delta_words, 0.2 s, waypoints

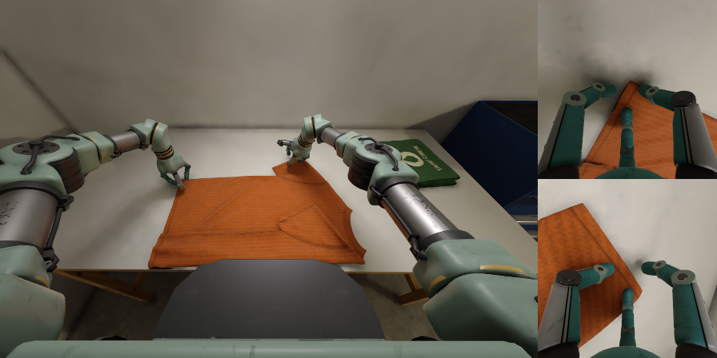R 111 571 638, -20 92 34, 52 -20 83, 45, tips 0 -30 146, 27 16 147, -26 16 146. L -367 577 502, 0 100 0, 50 0 87, 38, tips 0 27 146, 24 -13 146, -22 -13 145. Base. Head 0 48. Camera 1392, 0 74 67, 100 0 0

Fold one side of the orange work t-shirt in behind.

R right 1 down 6 away 1 tipaway 0 close 6t500503500i494496498m504496499 L left 1 down 6 tipaway 0 close 4t500496499i495503499m503502500 B500500500 E500500
